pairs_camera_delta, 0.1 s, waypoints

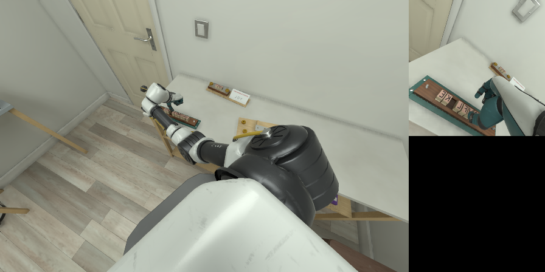R -178 -177 821, 0 51 86, 42 -78 46, 21, tips 15 22 124, 15 72 126, 6 44 74, -10 40 66, -21 39 59. Base. Head -43 58. Camera 708, 0 -52 -85

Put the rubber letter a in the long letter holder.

position x=+1 y=+0 z=+0 rotation rx=-0.8 ry=-0.3 rz=-0.5 grip=+1 thumb thumb_x=+0 thumb_y=+0 thumb_z=+0 index index_x=+0 index_y=+0 index_z=+0 middle middle_x=+0 middle_y=+0 middle_z=+0 ring ring_x=+0 ring_y=+0 ring_z=+0 little little_x=+0 little_y=+0 little_z=+0 | base forward=+0 left=+0 turn_left=+0.0 | head pan=-0.8 tilt=-0.2
